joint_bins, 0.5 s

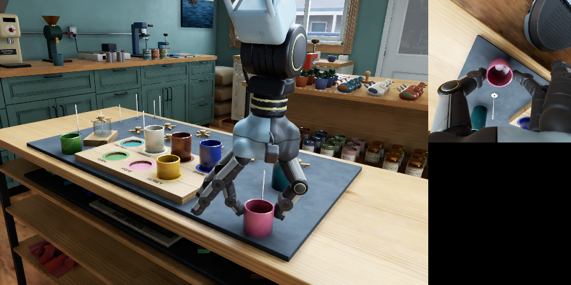R joints 79 48 44 115 127 -41 61, 480 -406 62, -1 1 -100, -49 87 1, 49, tips 0 -38 176, 30 110 169, 0 35 177, -30 111 168. Torso joints 574. Camera -6 -642 365, 77 54 -32, 58 -81 3

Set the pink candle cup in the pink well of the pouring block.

133 111 143 136 143 119 126 58 128 128 128 128 124 131 128 128 128 128 119 133 128
